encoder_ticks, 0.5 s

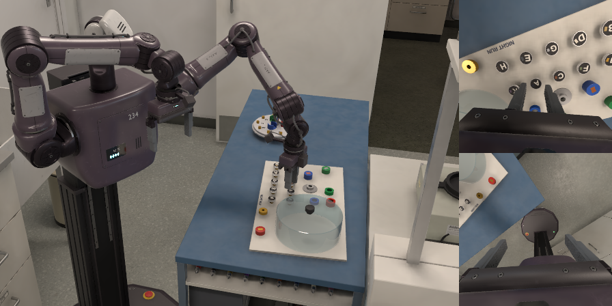R joints 166 10 -110 107 -52 69 -161, 305 37 1217, 0 0 -100, 0 -100 0, 110. L joints -21 123 1 108 -58 22 133, 411 443 939, 0 0 -100, -21 98 0, 34. Torso joints 706. Base. Camera 1333 -785 1952, -60 61 -51, 71 71 1
3939,2157,796,3267,1452,2837,215,110,1806,3446,2059,3277,1386,2293,3559,34,706,0,0,2048

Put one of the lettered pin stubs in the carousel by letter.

3939,2157,797,3268,1452,2837,215,110,1741,3432,2074,3266,1421,2259,3565,34,706,0,0,2048
